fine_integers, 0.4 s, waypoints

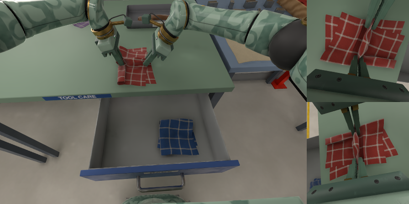R 631 -1 882, 2 56 -83, 100 -3 1, 6. L 644 102 876, 0 -24 -97, -100 3 0, 5. Base. Head -3 56. Camera 175 -4 1270, 56 -3 -83, -5 -100 0
63073,-87,88221,-19127,-18699,-5886,550,64445,10169,87619,20610,-21187,2573,451,0,0,0,-533,9786

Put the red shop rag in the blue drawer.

63068,-71,88229,-19104,-18726,-5852,644,64413,10132,87486,20599,-21218,2501,0,19,2,1,-530,9782
